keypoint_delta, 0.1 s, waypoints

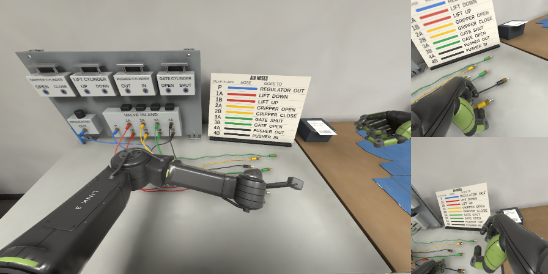R 427 258 313, -77 62 14, 17 -1 99, 15, tips 17 25 106, 17 68 107, 6 43 74, -10 40 66, -21 39 59. L 194 483 271, 37 93 -3, -8 0 -100, 15, tips 17 -25 106, 17 -68 108, 7 -43 74, -10 -40 66, -21 -39 60. Base. Camera 1345, 0 65 76, 100 0 0

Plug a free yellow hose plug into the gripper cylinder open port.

R500500500500501495502501504t500501500i500500500m500500499r500500500l500500500 L500510500499499495500499504t500500500i500499500m500500499r500500500l500500500 B500499500
